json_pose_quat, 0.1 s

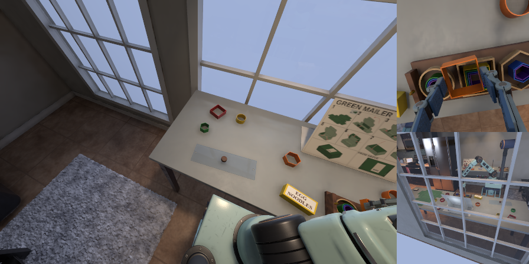R 334 -431 101, 0 1 -100, 7 -100 -1, 65. Base. Camera -15 164 710, 52 24 -82, 41 -91 0
{"arm": {"position": [0.334, -0.431, 0.101], "rotation": [0.007, -0.999, -0.036, -0.002], "gripper": 0.065}, "base": [0.000, 0.000, 0.000]}

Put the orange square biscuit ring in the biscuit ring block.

{"arm": {"position": [0.314, -0.455, 0.099], "rotation": [0.005, -1.000, -0.005, 0.001], "gripper": 0.055}}
